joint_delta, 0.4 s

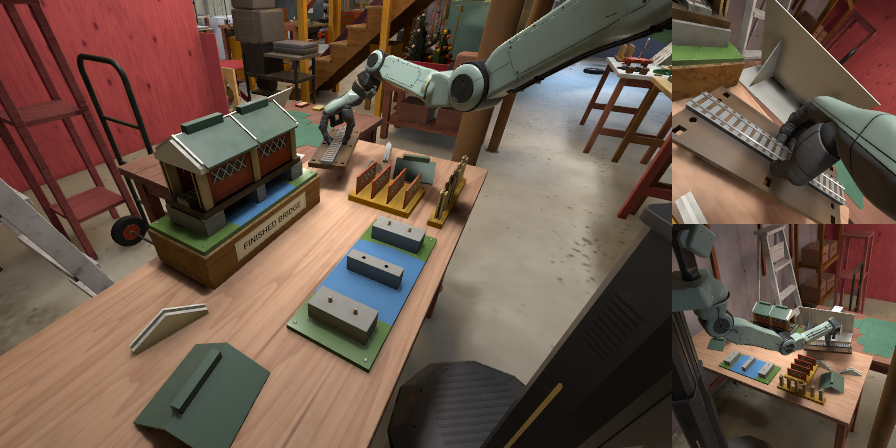R joints -26 45 49 28 -70 -51, 690 410 109, 0 0 -100, 30 95 0, 30, tips 20 31 148, 30 80 150, 9 80 150, -13 51 68. Torso joints 715. Base. Camera -336 515 508, 80 -8 -59, -9 -100 2

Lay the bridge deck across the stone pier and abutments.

R500501488502510494485t503529490i498485496m498486494r500499500 T524 B500500500
